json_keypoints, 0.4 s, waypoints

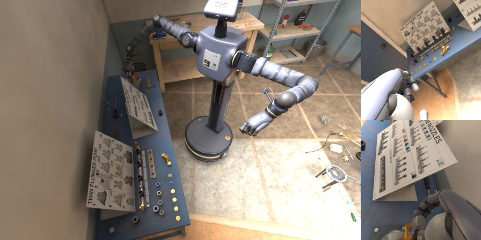R 396 -602 965, 0 0 -100, 90 44 0, 20, tips 14 29 124, 24 63 125, 6 65 125, -10 43 56, -22 41 51. L 419 460 1154, 0 0 -100, -88 48 0, 23, tips 17 -21 106, 16 -73 108, 6 -44 74, -10 -40 66, -21 -39 60. Base. Camera 998 563 1860, -45 -45 -77, -68 73 -4
{"right": {"points": [395.5, -602.6, 1085.0, 377.6, -611.0, 965.0, 413.5, -593.3, 965.1], "thumb": [14.5, 29.0, 123.8], "index": [24.3, 63.1, 125.3], "middle": [6.5, 65.0, 125.2], "ring": [-10.2, 43.3, 55.9], "little": [-21.6, 41.4, 50.7]}, "left": {"points": [419.0, 460.4, 1273.6, 400.5, 470.3, 1153.5, 438.2, 449.9, 1153.7], "thumb": [16.8, -20.6, 106.3], "index": [16.4, -73.2, 107.9], "middle": [6.4, -43.7, 73.8], "ring": [-9.8, -40.4, 66.0], "little": [-21.1, -38.8, 59.9]}, "base": [0.0, 0.0, 0.000]}

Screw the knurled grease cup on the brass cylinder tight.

{"right": {"points": [395.0, -603.1, 1085.0, 373.2, -613.4, 964.9, 416.6, -592.0, 965.0], "thumb": [14.4, 25.0, 123.7], "index": [24.3, 67.4, 125.3], "middle": [6.6, 69.3, 125.2], "ring": [-10.4, 43.7, 55.6], "little": [-20.9, 40.5, 51.5]}, "left": {"points": [418.7, 460.3, 1273.7, 400.1, 470.2, 1153.6, 437.9, 449.8, 1153.8], "thumb": [16.9, -20.7, 106.3], "index": [16.3, -72.7, 107.6], "ring": [-9.8, -40.4, 65.7], "little": [-20.9, -38.7, 59.9]}, "base": [-0.1, -0.1, 0.000]}
